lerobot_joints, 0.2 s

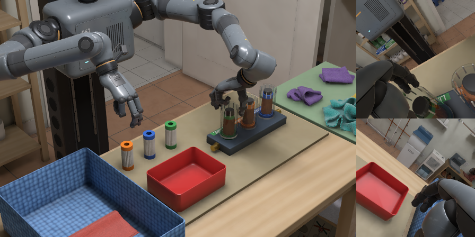R joints 60 81 -36 113 -106 81 -134, 534 -199 1071, 0 -1 -100, 100 0 0, 66, tips 17 5 124, 27 87 125, 6 88 124, -13 40 67. L joints 90 38 -78 52 127 -114 -126, 599 158 985, 0 -2 -100, 96 26 -1, 68, tips 17 -4 123, 27 -88 125, 6 -89 124, -13 -40 66. Torso joints 610. Base. Camera 1738 -1019 1990, -64 54 -54, 65 76 -1
{"right_j1.pos": 59.5, "right_j2.pos": 81.4, "right_j3.pos": -36.0, "right_j4.pos": 113.2, "right_j5.pos": -106.1, "right_j6.pos": 80.7, "right_j7.pos": -134.5, "right_grip.pos": 69, "right_thumb_x.pos": 16.8, "right_thumb_y.pos": 5.5, "right_thumb_z.pos": 123.7, "right_index_x.pos": 27.3, "right_index_y.pos": 87.4, "right_index_z.pos": 125.2, "right_middle_x.pos": 5.6, "right_middle_y.pos": 88.3, "right_middle_z.pos": 124.4, "right_ring_x.pos": -13.1, "right_ring_y.pos": 40.2, "right_ring_z.pos": 66.9, "left_j1.pos": 90.1, "left_j2.pos": 37.6, "left_j3.pos": -77.6, "left_j4.pos": 52.0, "left_j5.pos": 127.1, "left_j6.pos": -114.4, "left_j7.pos": -125.9, "left_grip.pos": 71, "left_thumb_x.pos": 16.6, "left_thumb_y.pos": -4.4, "left_thumb_z.pos": 123.5, "left_index_x.pos": 27.4, "left_index_y.pos": -88.5, "left_index_z.pos": 124.6, "left_middle_x.pos": 5.6, "left_middle_y.pos": -88.9, "left_middle_z.pos": 124.2, "left_ring_x.pos": -13.1, "left_ring_y.pos": -40.0, "left_ring_z.pos": 66.3, "t1.pos": 610.3, "forward.pos": 0.0, "left.pos": 0.0, "turn_left.pos": 0.0}

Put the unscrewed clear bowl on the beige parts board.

{"right_j1.pos": 59.5, "right_j2.pos": 81.3, "right_j3.pos": -36.1, "right_j4.pos": 113.2, "right_j5.pos": -106.3, "right_j6.pos": 80.7, "right_j7.pos": -134.4, "right_grip.pos": 69, "right_thumb_x.pos": 17.0, "right_thumb_y.pos": 5.3, "right_thumb_z.pos": 123.8, "right_index_x.pos": 27.1, "right_index_y.pos": 87.6, "right_index_z.pos": 125.2, "right_middle_x.pos": 5.6, "right_middle_y.pos": 88.2, "right_middle_z.pos": 124.8, "right_ring_x.pos": -13.1, "right_ring_y.pos": 40.2, "right_ring_z.pos": 66.6, "left_j1.pos": 91.7, "left_j2.pos": 36.2, "left_j3.pos": -80.8, "left_j4.pos": 51.0, "left_j5.pos": 126.9, "left_j6.pos": -115.0, "left_j7.pos": -129.6, "left_grip.pos": 71, "left_thumb_x.pos": 16.7, "left_thumb_y.pos": -4.5, "left_thumb_z.pos": 123.5, "left_index_x.pos": 27.8, "left_index_y.pos": -89.3, "left_index_z.pos": 124.6, "left_middle_x.pos": 5.6, "left_middle_y.pos": -89.0, "left_middle_z.pos": 124.1, "left_ring_x.pos": -13.1, "left_ring_y.pos": -40.0, "left_ring_z.pos": 66.4, "t1.pos": 611.6, "forward.pos": 0.0, "left.pos": 0.0, "turn_left.pos": 0.0}
